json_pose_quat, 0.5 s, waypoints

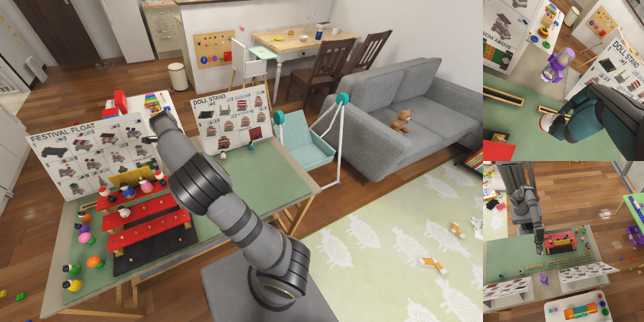R 574 132 195, -18 9 -98, 88 -42 -20, 10, tips 13 23 105, 13 53 106, 5 38 54. Base. Camera 11 126 728, 60 -28 -74, -42 -91 0
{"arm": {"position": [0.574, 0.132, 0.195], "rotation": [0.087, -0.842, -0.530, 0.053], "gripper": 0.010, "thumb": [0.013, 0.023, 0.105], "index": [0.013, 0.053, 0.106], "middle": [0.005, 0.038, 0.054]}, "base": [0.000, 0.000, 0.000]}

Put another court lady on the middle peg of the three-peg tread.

{"arm": {"position": [0.541, 0.180, 0.268], "rotation": [0.070, -0.636, -0.764, 0.080], "gripper": 0.000, "thumb": [0.013, 0.032, 0.103], "index": [0.014, 0.045, 0.104], "middle": [0.005, 0.037, 0.054]}}
